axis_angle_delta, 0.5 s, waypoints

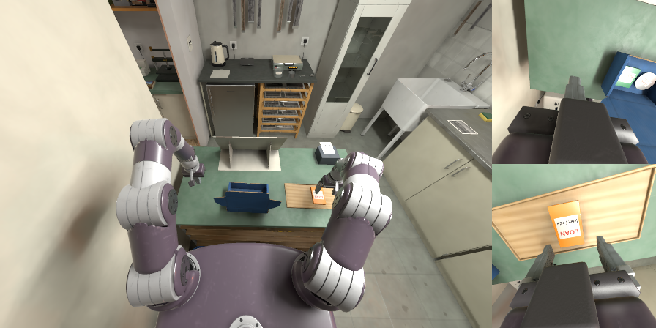R 479 -436 966, 1 -1 -100, -7 -100 0, 84. L 496 242 1052, 7 0 -100, -1 -100 -1, 0. Base. Head 0 52. Camera 20 -1 1793, 62 0 -79, 0 -100 0

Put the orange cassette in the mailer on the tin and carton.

right position: 1.7 0.9 -6.6; rotation: 0.00 0.01 -1.00 0.5
left position: 0.0 0.0 0.0; gripper: 0.0
base: 0.0 0.0 0.0
